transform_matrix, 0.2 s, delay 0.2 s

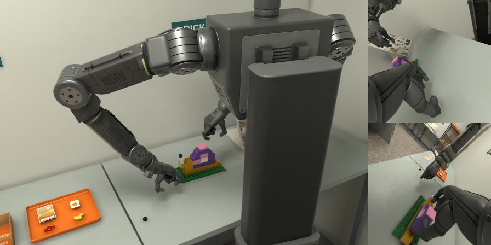R 323 42 151, 0 0 -100, -22 98 0, 28, tips 13 12 90, 13 67 91, 5 37 62, -8 34 55, -18 33 49. L 203 245 52, -6 -7 -100, -29 96 -5, 25, tips 13 -13 91, 14 -65 92, 6 -37 62, -8 -34 56, -18 -33 50. Base. Camera -761 405 817, 86 -20 -46, -24 -97 -3
right matrix: -0.976 -0.217 -0.003 0.323 -0.217 0.976 0.003 0.042 0.003 0.003 -1.000 0.151; gripper: 0.028; thumb: 0.013 0.012 0.090; index: 0.013 0.067 0.091; middle: 0.005 0.037 0.062; ring: -0.008 0.034 0.055; little: -0.018 0.033 0.049
left matrix: -0.955 -0.289 -0.065 0.203 -0.285 0.956 -0.067 0.245 0.081 -0.046 -0.996 0.052; gripper: 0.025; thumb: 0.013 -0.013 0.091; index: 0.014 -0.065 0.092; middle: 0.006 -0.037 0.062; ring: -0.008 -0.034 0.056; little: -0.018 -0.033 0.050
base: 0.000 0.000 0.000

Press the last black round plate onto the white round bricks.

right matrix: -0.976 -0.216 -0.003 0.322 -0.216 0.976 0.003 0.042 0.002 0.003 -1.000 0.152; thumb: 0.013 0.011 0.090
left matrix: -0.983 -0.184 -0.003 0.142 -0.184 0.983 -0.016 0.321 0.006 -0.015 -1.000 0.029; thumb: 0.014 -0.013 0.091; index: 0.013 -0.065 0.091; ring: -0.008 -0.034 0.055; little: -0.018 -0.033 0.049
